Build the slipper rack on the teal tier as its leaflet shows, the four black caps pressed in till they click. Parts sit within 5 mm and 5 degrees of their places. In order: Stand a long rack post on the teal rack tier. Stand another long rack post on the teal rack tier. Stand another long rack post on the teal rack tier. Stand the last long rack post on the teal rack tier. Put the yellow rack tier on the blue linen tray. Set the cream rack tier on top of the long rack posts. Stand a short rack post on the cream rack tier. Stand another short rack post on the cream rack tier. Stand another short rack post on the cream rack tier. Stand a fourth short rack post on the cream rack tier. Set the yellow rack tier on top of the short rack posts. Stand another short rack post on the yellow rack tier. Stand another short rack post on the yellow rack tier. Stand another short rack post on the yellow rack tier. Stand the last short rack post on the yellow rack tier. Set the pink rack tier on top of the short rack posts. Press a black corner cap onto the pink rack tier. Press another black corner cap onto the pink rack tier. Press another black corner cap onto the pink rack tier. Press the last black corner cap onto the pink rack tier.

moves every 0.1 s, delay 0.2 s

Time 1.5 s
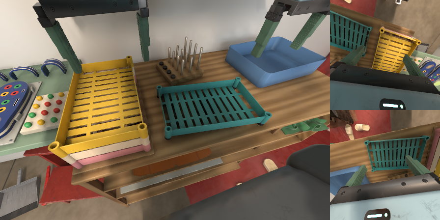C550 R567540330500600501405500468110e621492274 L476535307500600499405500469110e417498262 E481550

hold
R500501500499498500500 L497501498499498500500
R501504501498494499460 L493502496499494499460
R500507502497490499460 L487504492498490498460
R499509502496486498460 L480506489496486498460
R499510502495483497460 L477508487495483498460
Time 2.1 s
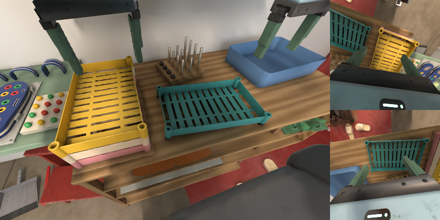C550 R567541330500600499407500463089e620492275 L474536306501600498407500463089e416498261 E481550

R500511503495482497467 L477508486496482497468
R501512503496481497500 L477508485496481497500
R501511503496481497500 L477508485496481497500e473503482
R500511503496481496500 L477508486496482497500e474503481
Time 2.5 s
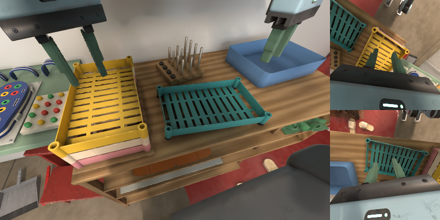C550 R567546331505600492420500440035e618493279 L465539300506600493419500441035e405501257 E481550

R500511503496482496500 L477508486497482496500e474505480
R500512503496482496500 L477508486497482496500
R501511504497482495500 L477508486497482496500
R501511504498482495500 L478508487497481496500
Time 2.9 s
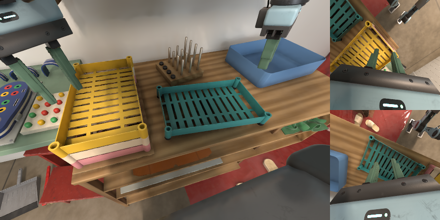C550 R567551332514598489439500420035e615494284 L455543294513599491439501421035e394503249 E481550

R501511504498481495500 L478508487498481496500
R501511505498481495500 L478508487498482496500
R501511505498482495500 L478508487498482496500
R501512505498482495500 L478508488499481496500e479516474
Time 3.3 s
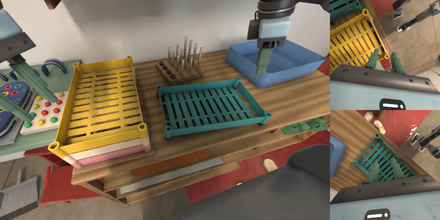C550 R568556334524597491464500407035e611494287 L445546288522597492463500407035e383507239 E481550

R501511505499481494500 L478507488500481496500e480518473
R500511505500481494500 L478507488500482496500e482515471
R500511505500482495500 L478507488499482496500
R500511506500482495500 L478508488500481496500
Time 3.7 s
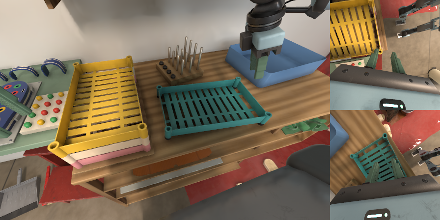C550 R568560337534594497491500400035e608495290 L436550282529596498491500400035e373513227 E481550

R501512506501481494500 L478508489500481496500
R500511506501481495500 L478507489500482496500
R500511506501482495500 L478507488501482497500e491519470
R500511506502482495500 L478507489501481497500
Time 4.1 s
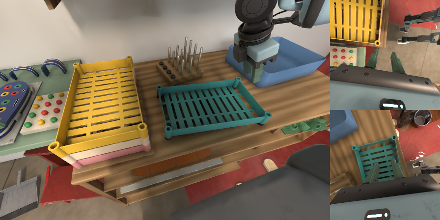C550 R568566339541591508519500402035e607495292 L426553278534594507519500402035e367519214 E481550

R500511506502482495500 L478507489501481497500
R499511507503481495500 L478507489502481497500
R499511507503481495500 L478507489502481497500
R499511506503482496500 L478506489502482497500
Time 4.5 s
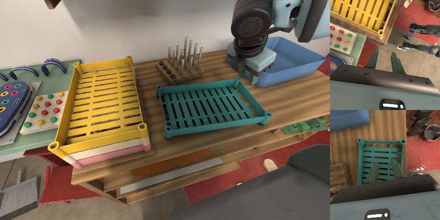C550 R568570342544587522545500411035e606496293 L417556273535592518546500411035e363527200 E481550

R499511507503482496500 L478506489502482498500
R498511507504481496500 L478506490502481498500
R498511507504481496500 L478506490502481498500
R498511506504482497500 L477506489502481498500
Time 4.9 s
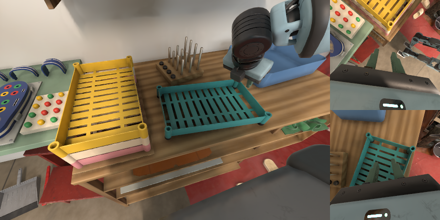C550 R568575345541583538568500427035e608498293 L407559268532590531569500427035e363534185 E481550

R497511506505482497500 L477506489502481498500
R497510506505481497500 L478506489502481498500
R496510507505481498500 L478506489503482499500
R496511507505482498500e517515497 L477506489503482499500
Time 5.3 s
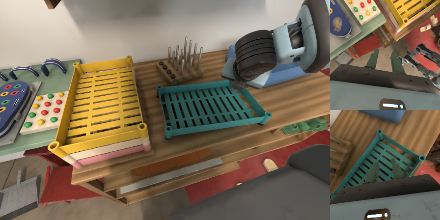C550 R566580348533577554586500449035e611500292 L397562264524588542587500450035e365540173 E481550

R497511506505482498500e517516496 L477506488503481499500e510514477
R496511506505481499500 L477506488503481499500e511515480
R495510506506481500500 L476505488503481500500
R496510505506482500500 L476505488503481500500
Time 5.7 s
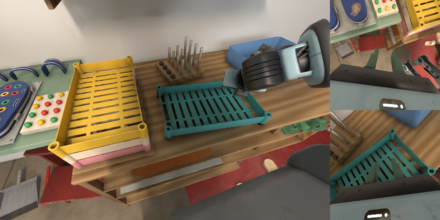C550 R565584351518572567597500474035e617506291 L388564259513585551597500476035e369545161 E481550

R496510505505482500500 L477505488503481500500
R496509504504485500500 L477506488503481500500
R497506503503490500500 L477506487503481500500
R498503501502494500500 L477505487502482500500e510509488
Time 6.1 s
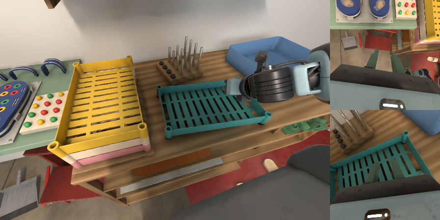C550 R563588353499566575600500501035e625513287 L377566253497583556600500505035e375549152 E481550

R499501500 L477505488502483501500
L481504490502485501500
L487504492502489501500
L492501495501494501500
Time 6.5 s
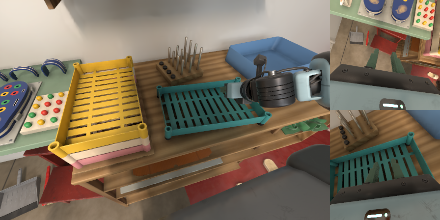C550 R562590353493564576600500509035e628516285 L368569248482581556595500531035e379553147 E481550

hold
hold
L501500501500500500500
R500497500e499495500 L501498500e501491498
R500492501e495484500 L500493500e503473493
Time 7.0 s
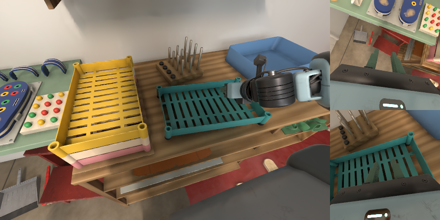C550 R562590353494564576600500508035e627516285 L365570246477580556592500538035e381554144 E481550

R500485501e492473500 L500486500e503457491
R500478500e492467499 L500479500e503452492
R500474500501500500500e492463498 L500475501501500500500e503453494
R501478500e492467499 L500478500e503459495
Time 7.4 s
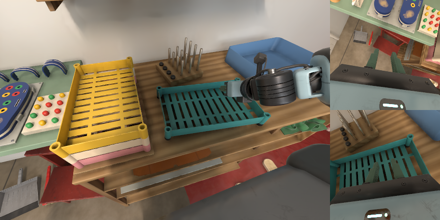C550 R562588354494564576600500509035e625512286 L365569247477580555592500539035e381546143 E481550

R500480500e494471499 L500480500e503465496
R500480500e494473499 L500480500e502468497
R500481500e495475499 L500481500e501470498
R500481500e495474499 L500481500e501470498
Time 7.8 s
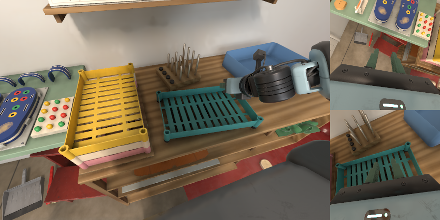C550 R561587357493563577600500509035e621507287 L364567249476579556592500539035e382536143 E481550

R500482500e495475500 L500482500e501470498
R500480500e494473499 L500480500e501468498
R500480500e494473499 L500480500e501469498
R500481500e494474499 L500481500e501470498
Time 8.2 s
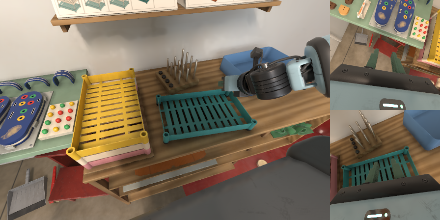C550 R560587359493564577600500509035e618505290 L363568252476579556592500539035e381532145 E481550

R501483500e493475500 L500483500e501470499
R501484500e492475501 L501484500e500468499
R500488500e491476503 L500487500e499466500
R499496500499500500500e490483505 L500494500e499471501
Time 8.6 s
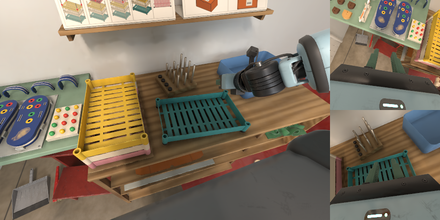C550 R559588363493564577600500509035e614503293 L362569256476579556592500539035e380528148 E481550

R500502499e493493504 L500501501499500499500e500482502
hold
hold
L500497499
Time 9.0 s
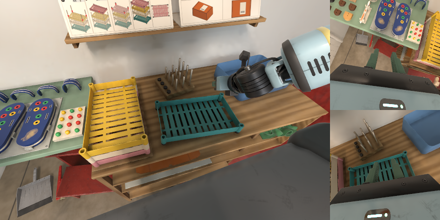C550 R558594367493564576600500509035e609504299 L361574260477580555592500539035e379524153 E481550

R500499500
hold
B500497503
B500493506
